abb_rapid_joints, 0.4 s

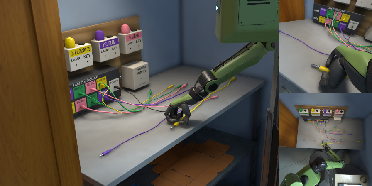R joints -44 30 105 -20 65, 248 -293 824, 17 31 -93, 87 -49 0, 12, tips 17 28 106, 18 66 107, 6 43 74, -10 41 66. Torso joints 858. Base. Camera 264 970 1455, 9 -93 -36, -100 -8 -6
MoveAbsJ [-44.0,29.7,105.1,-20.2,64.9], vmax, fine, tool0;
g_MoveTo 12.0;
Set_thumb [17.4,27.8,106.1];
Set_index [17.8,66.2,107.2];
Set_middle [6.3,43.4,73.9];
Set_ring [-10.3,40.6,65.8];
Set_torso [858.2];
Set_base [0.0,0.0,0.0];

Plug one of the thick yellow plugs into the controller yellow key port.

MoveAbsJ [-43.3,28.6,104.0,-20.3,63.1], vmax, fine, tool0;
g_MoveTo 13.5;
Set_thumb [17.4,26.6,106.5];
Set_index [17.8,66.9,107.5];
Set_middle [6.6,43.7,73.6];
Set_ring [-10.3,40.6,66.2];
